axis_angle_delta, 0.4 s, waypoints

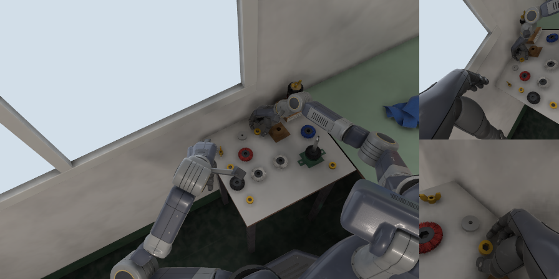R 645 -121 18, -15 34 -93, 91 41 0, 24, tips 15 18 124, 15 71 125, 6 43 74, -9 40 66, -21 39 60. L 442 148 339, 0 0 -100, -87 50 0, 96, tips 15 12 123, 21 -106 124, 4 -106 125, -13 -107 122, -28 -104 102. Base. Camera 36 242 1247, 47 -12 -87, -44 -89 -11

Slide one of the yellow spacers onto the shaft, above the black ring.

right position: 0.1 0.0 -0.2; rotation: -0.30 0.33 0.89 0.2; gripper: 1.3; thumb: 0.0 0.7 0.0; index: 0.0 -0.9 0.0; middle: 0.0 0.0 0.0; little: 0.0 0.0 0.0
left rotation: 0.10 -0.49 -0.86 0.5
base: 0.0 0.1 0.0
